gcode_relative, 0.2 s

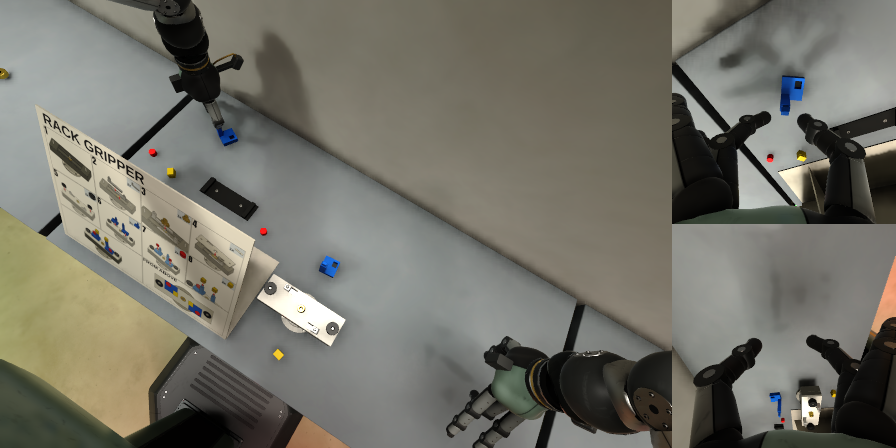R 404 -415 1006, -1 0 -100, -100 1 1, 52, tips 0 -35 145, 23 103 129, 0 34 147, -23 103 129. L 603 327 936, 1 1 -100, -48 -88 -1, 30, tips 0 25 145, 23 -102 129, 0 -23 147, -23 -98 133. Base. Camera 274 -121 1582, 37 10 -93, 51 -85 11

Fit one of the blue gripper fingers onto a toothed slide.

T1 G91 G1 X0.0 Y0.0 Z0.0 A0.0 B0.0 C0.0 S51.7
T2 G91 G1 X0.4 Y-0.9 Z-13.0 A0.0 B0.0 C0.0 S20.8
T2 M100 (thumb) 0.0 -2.4 0.0
T2 M100 (middle) 0.0 3.1 0.0
